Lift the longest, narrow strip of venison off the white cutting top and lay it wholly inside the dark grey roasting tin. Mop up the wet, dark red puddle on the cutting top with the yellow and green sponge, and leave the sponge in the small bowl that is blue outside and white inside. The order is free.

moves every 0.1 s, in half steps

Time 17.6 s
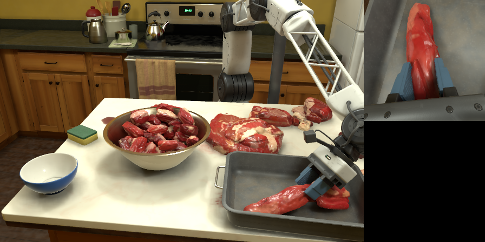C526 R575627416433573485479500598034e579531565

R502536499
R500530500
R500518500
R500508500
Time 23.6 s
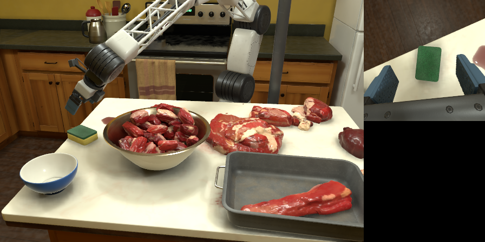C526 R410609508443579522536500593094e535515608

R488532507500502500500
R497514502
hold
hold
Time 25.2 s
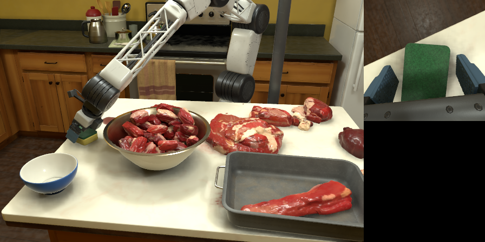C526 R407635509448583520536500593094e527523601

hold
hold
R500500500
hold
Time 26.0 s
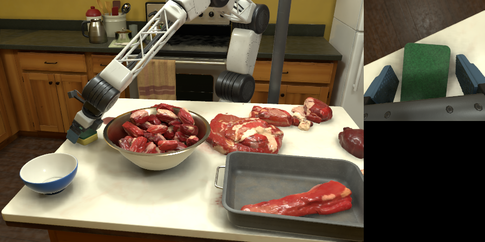C526 R407636509448583520536500593093e527523601

R500500500500500500460
R500500500500500500466
hold
hold
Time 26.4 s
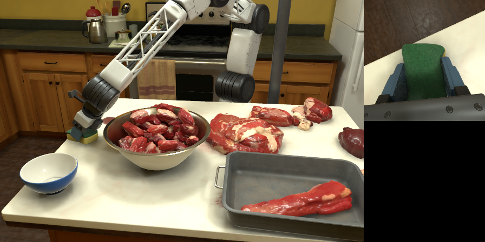C526 R407636509448583520536500593047e527523601

hold
hold
R500498504
R505488511500498500500
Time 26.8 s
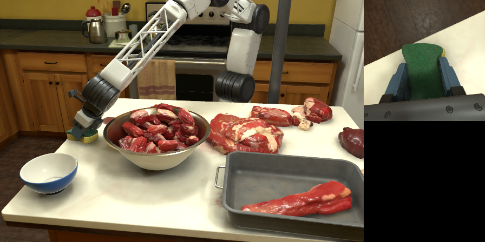C526 R407635510448583520536500593046e527523602

R510474524500496500500e523490528
R516462540500496500500e534484543
R522460557500494500500e544476555
R530466574500492500500e553474566
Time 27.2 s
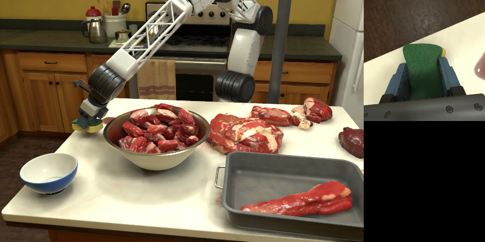C526 R410628519447583518532500595046e534519610

R534478585500490500497e559476572
R537494590502488499500e561482571
R538506592502488499500
R538508592500490500500
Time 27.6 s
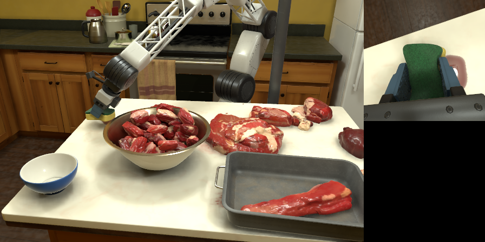C526 R418627538446583514524500597044e546515624

R535506586500490500500
R532506577500492500500
R525506562502494499500
R519504545502494499500e532500529
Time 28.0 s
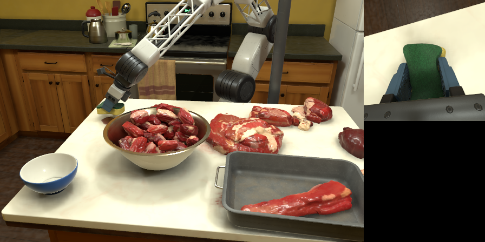C526 R424628551445583511519500598044e557513635

R511502526
hold
hold
R500500500
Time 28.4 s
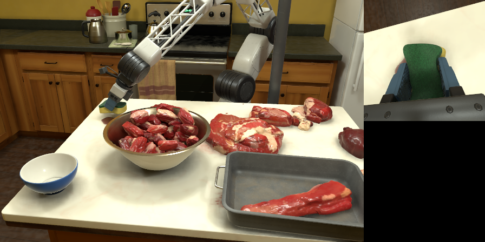C526 R425629555445583510518500598044e559513637

hold
R500502500
R501514506
R505528511
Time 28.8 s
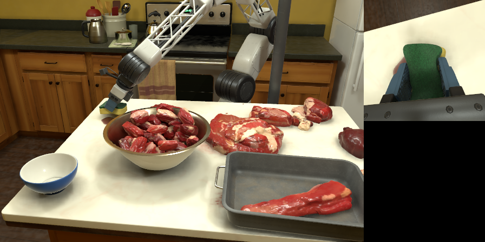C526 R425631556445583510518500598044e559513637

R506536510
R505536504
R500526486
R498512466
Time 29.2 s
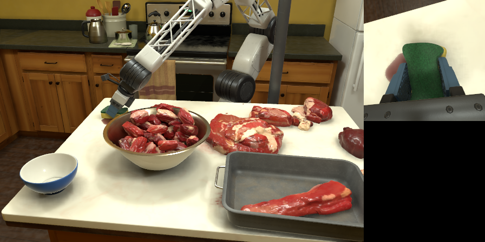C526 R426636556445583510518500598045e558515636

R492506453
R490506450e474510474
R490506447e474512474
R490504447
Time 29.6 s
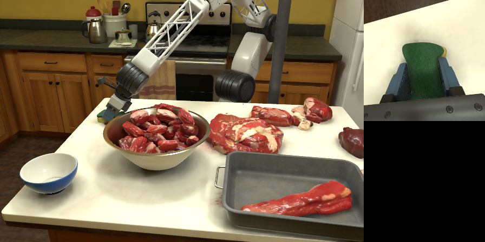C526 R425636546445583511518499598045e553516631

R490504447
R490504447
R489504448
R490504450
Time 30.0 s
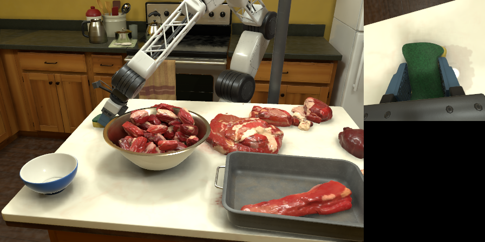C526 R423636535445583511518499598045e547517625

R492504453
R493502462
R495502477
R498504489
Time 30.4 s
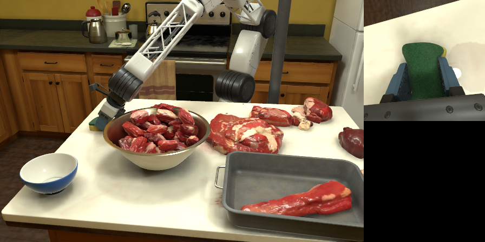C526 R421636528445583511518499598044e544518620

hold
hold
hold
R499492487
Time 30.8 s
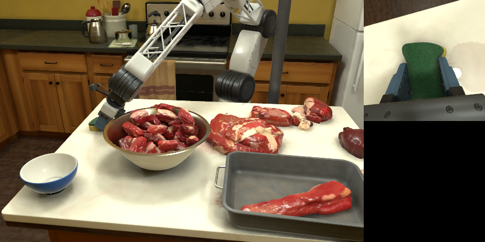C526 R421636528445583511518499598044e544518620

R496480474497496499500
R493462455498494501500e495498489
R491448440500492500500e492496484
R490438424500490500500
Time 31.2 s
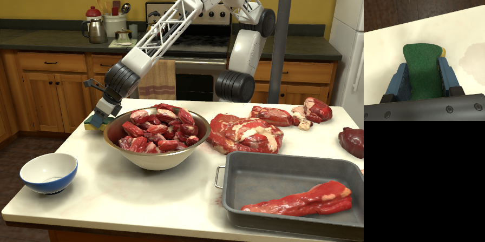C526 R420629519444583508514500599044e542517618

R488436413500488500500
R487440404500488500500
R485450401500488500500
R484460395500486500500
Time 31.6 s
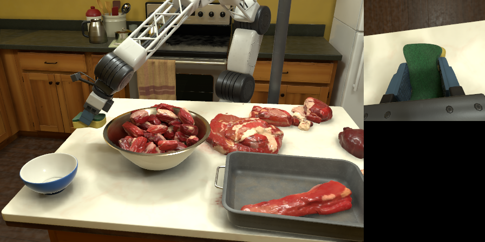C526 R417616497444583503505500600044e537515609

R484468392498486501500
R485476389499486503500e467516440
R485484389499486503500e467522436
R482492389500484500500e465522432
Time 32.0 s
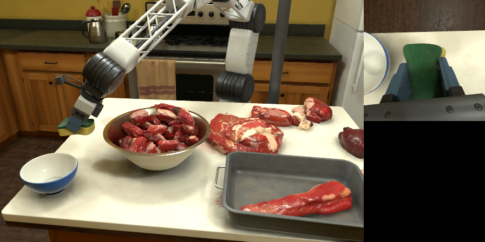C526 R414612474443582497495500600044e530517596

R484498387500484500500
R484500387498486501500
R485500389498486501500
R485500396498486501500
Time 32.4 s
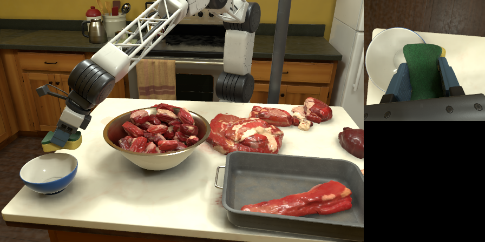C526 R411611451444582491484500599044e523522581

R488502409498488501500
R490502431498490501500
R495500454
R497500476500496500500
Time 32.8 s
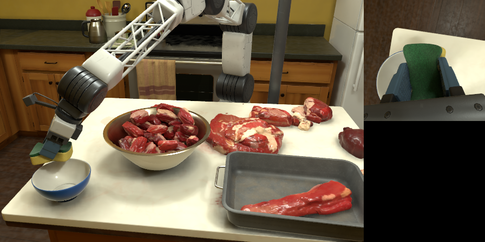C526 R409612438444582488479500598044e518526571

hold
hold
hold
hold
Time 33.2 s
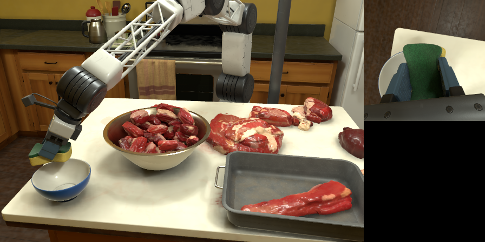C526 R409612438444582488478500598044e518526570

R507504493500498500500
R518508484e506510494
R530512472500496500500e509512487
R535518466501494497500e508512483
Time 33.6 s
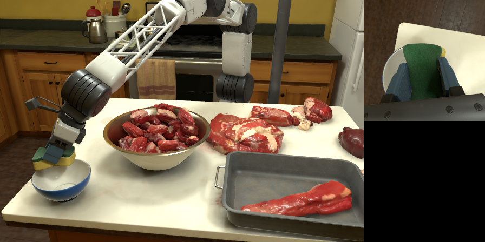C526 R413613434445582486476500597044e519528569

R534528467501494497500
R525536475
R513538487500498500500
R504538495500498500500
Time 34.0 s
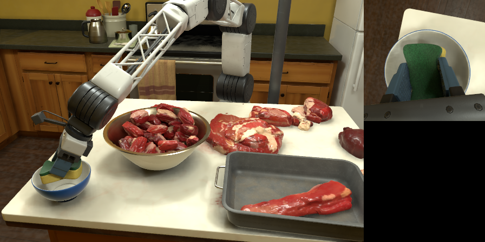C526 R417621429446583485473500596044e519530565

R502536499
R500536500
R500532500
R500528500
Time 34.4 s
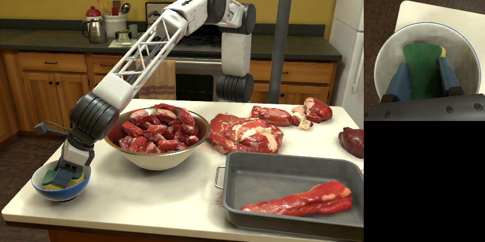C526 R418628429446583485473500596044e518532564

R500518500
hold
hold
hold
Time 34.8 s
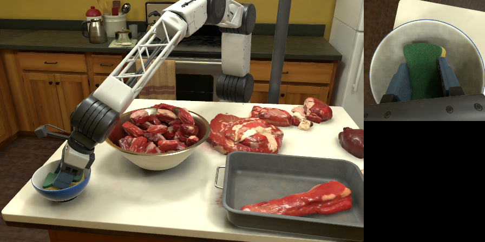C526 R417629429446583485473500596044e518533563

R501500502500500500532
hold
R500500500
hold
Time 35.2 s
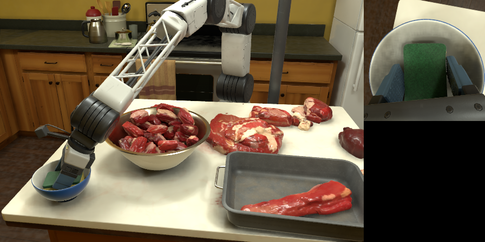C526 R418629429446583485473500596074e518533564

hold
hold
R501494502
R503482501
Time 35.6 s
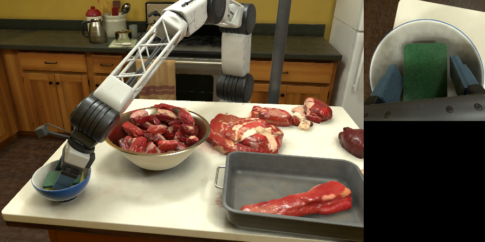C526 R418628429446583485473500596076e518533564

R508464502
R511448503
R517432504e518476522
R525422506498500501500e524474527
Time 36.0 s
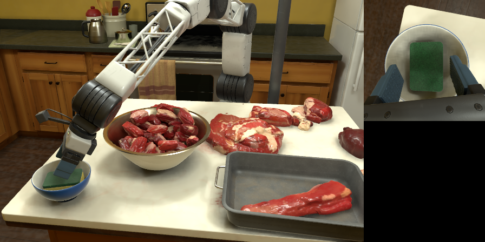C526 R420617430446583485473500596076e521529567

R534418509499500503500
R542420511499500506500
R545424512499500506500
R543434513499500506500
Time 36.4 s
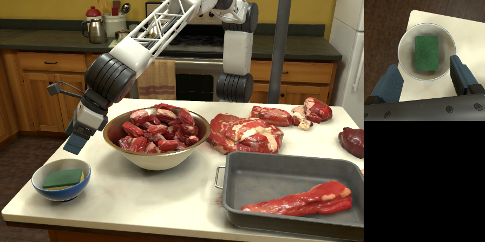C526 R429601432443581484473500596076e527522574

R537450510499500506500
R528464506499500506500
R515480505
R507492503
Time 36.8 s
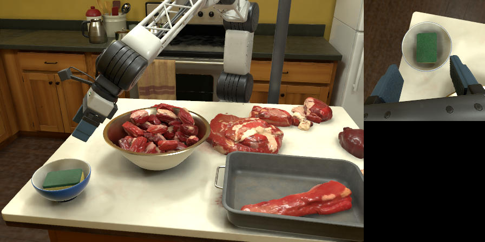C526 R434594434441579483473500596076e532518578

hold
hold
hold
hold
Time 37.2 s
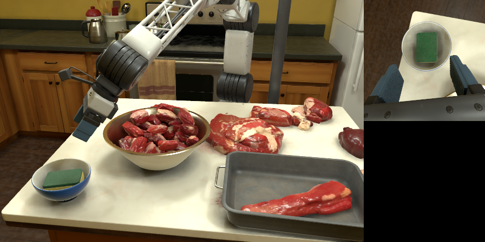C526 R434594434441579483473500596076e532518578

hold
R500500500
hold
hold
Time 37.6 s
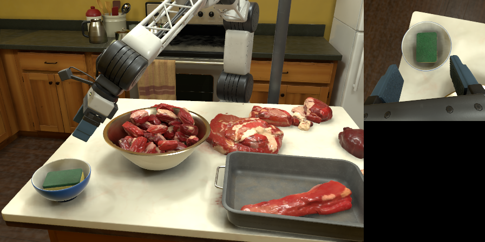C526 R434594434441579483473500596076e532518578

hold
hold
hold
hold
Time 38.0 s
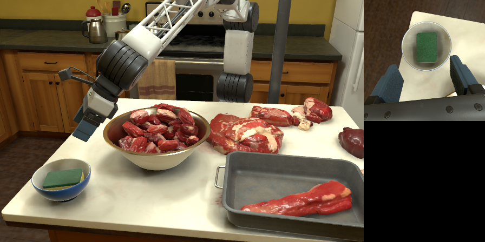C526 R434594434441579483473500596076e532518578

hold
hold
hold
hold
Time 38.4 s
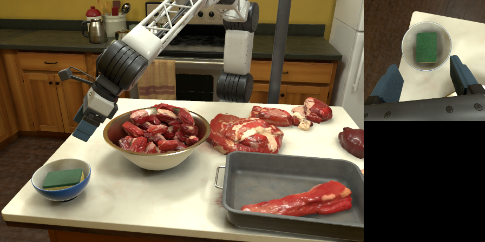C526 R434594434441579483473500596076e532518578

done
